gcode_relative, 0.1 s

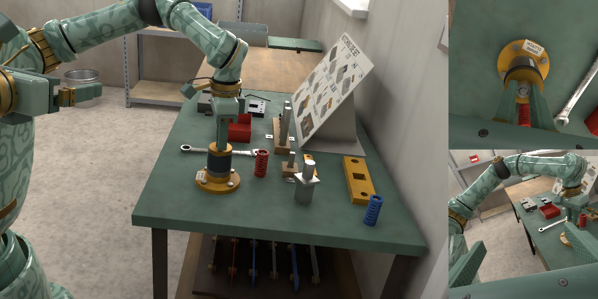R 398 -91 316, 11 97 -21, 99 -12 -3, 110. L 613 179 111, 1 1 -100, -33 95 0, 18. Base. Camera 742 -623 535, -13 87 -48, 98 19 7

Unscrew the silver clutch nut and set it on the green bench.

T2 G91 G1 X0.0 Y0.3 Z0.0 A0.1 B-0.2 C11.3 S0.0
